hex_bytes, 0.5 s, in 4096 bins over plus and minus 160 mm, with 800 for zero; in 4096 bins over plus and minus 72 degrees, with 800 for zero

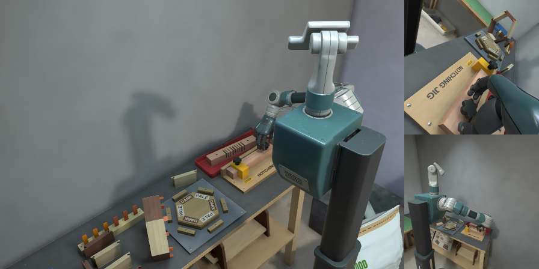R 246 1104 1421, -1 100 0, -63 0 -77, 53, tips 16 11 125, 24 78 125, 6 79 125, -10 40 66, -21 39 60. Base. Camera 1186, -3 59 81, 100 5 0

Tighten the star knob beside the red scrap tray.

7F48007FE80B8017549007EA8597FB8007BF8008007BB8018008008008008008007FE801801
